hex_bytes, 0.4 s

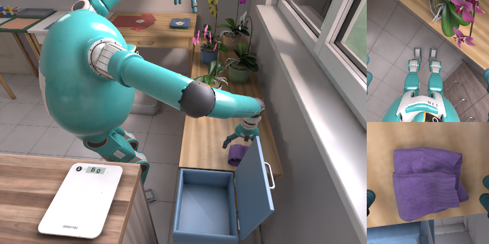R 240 733 602, -2 100 2, 97 2 -23, 123, tips 0 -71 145, 12 70 146, -12 69 146. L 7 285 1045, 0 100 0, 49 0 -87, 126, tips 0 75 145, 12 -74 147, -12 -74 147. Base. Camera 1505, -1 69 73, 100 1 0

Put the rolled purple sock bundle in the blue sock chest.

80180196D80080080004E800800800800800800800800800800800800800800800000800800800800800800800800800800800800
